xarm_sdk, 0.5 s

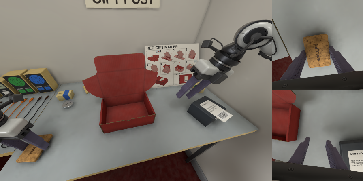R 424 -279 147, 19 25 -95, 7 -97 -24, 50. L 347 373 24, 0 0 -100, -11 -99 0, 69. Base. Head -9 40. Camera 154 -12 433, 76 -11 -64, -15 -99 0
right.set_servo_cartesian([424.3, -279.2, 146.6, -165.6, -11.6, 0.9])
right.set_gripper_position(329)
left.set_servo_cartesian([347.5, 372.9, 23.7, 179.9, 0.0, -6.2])
left.set_gripper_position(460)
base.move(0.0, 0.0, 0.0)
head.move(-8.5, 40.1)

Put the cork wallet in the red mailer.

right.set_servo_cartesian([424.2, -279.4, 146.6, -165.6, -11.6, 0.9])
left.set_servo_cartesian([347.5, 373.1, 84.4, 179.9, 0.0, -6.2])
left.set_gripper_position(424)
base.move(-0.1, 0.1, 0.0)
